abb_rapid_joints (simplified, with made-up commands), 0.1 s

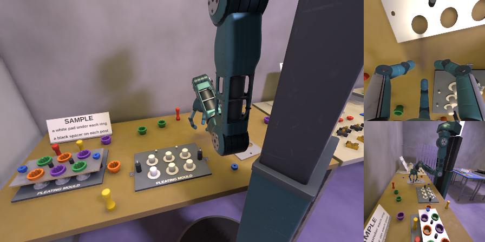R joints 30 -12 130 -18 -82 -152, 301 -162 77, 2 1 -100, -49 87 0, 49, tips 0 -33 152, 29 16 153, -28 16 152. Torso joints 721. Base. Camera -162 397 511, 64 -59 -49, -69 -72 -3
MoveAbsJ [29.8,-12.4,130.2,-18.3,-81.9,-151.9], v10, fine, tool0;
g_MoveTo 48.5;
Set_thumb [0.0,-32.7,152.4];
Set_index [28.5,16.5,152.5];
Set_middle [-27.8,16.1,152.2];
Set_torso [721.3];
Set_base [0.0,0.0,0.0];

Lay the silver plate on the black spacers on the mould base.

MoveAbsJ [45.0,-11.4,126.3,-16.0,-77.1,-155.6], v800, fine, tool0;
g_MoveTo 48.3;
Set_thumb [0.0,-32.1,152.3];
Set_index [28.7,16.4,152.4];
Set_middle [-27.7,16.4,152.1];
Set_base [-0.1,0.0,0.0];
